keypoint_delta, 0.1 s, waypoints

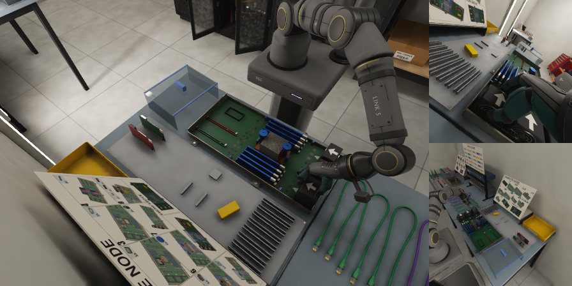R 228 631 286, -16 97 -19, -77 0 64, 32, tips 12 16 104, 17 60 105, 3 60 105. Base. Camera 684, -4 81 58, 100 5 0

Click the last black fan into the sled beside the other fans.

R499494498491500510514500491t504534488i500479493m501486495 B500500500
